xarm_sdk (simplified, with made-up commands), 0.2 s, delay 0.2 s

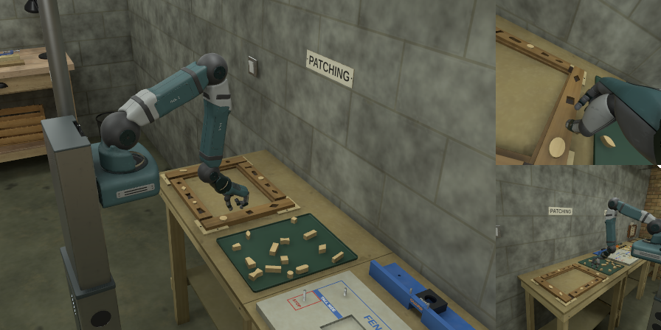R 471 69 68, 5 24 -97, 98 -22 0, 14, tips 15 26 124, 15 67 125, 6 43 74. Base. Camera -255 -1377 1073, 42 78 -46, 88 -47 0
arm.set_servo_cartesian([471.2, 69.1, 68.1, -179.8, -14.5, 77.3])
arm.set_gripper_position(124)
arm.move_thumb(14.8, 26.2, 124.0)
arm.move_index(15.0, 66.9, 124.9)
arm.move_middle(6.4, 43.5, 74.0)
base.move(0.0, 0.0, 0.0)

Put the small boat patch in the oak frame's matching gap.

arm.set_servo_cartesian([460.9, -33.3, 65.2, -180.0, -12.1, 65.8])
arm.move_thumb(14.6, 26.0, 124.0)
arm.move_index(14.8, 66.8, 124.8)
arm.move_middle(6.3, 43.7, 73.9)
